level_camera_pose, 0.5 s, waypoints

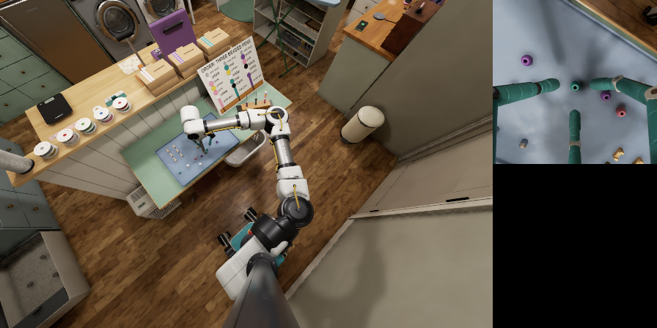R -242 904 453, 0 100 0, -74 0 -68, 44, tips 0 -29 199, 25 14 199, -24 14 199. Base. Camera 950, 0 93 36, 100 0 0
R439726363500600500426500432044t500500500i500500500m500500500 B500500500

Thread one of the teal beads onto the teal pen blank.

R440734363500600500426500432021t500511500i490495500m509495500
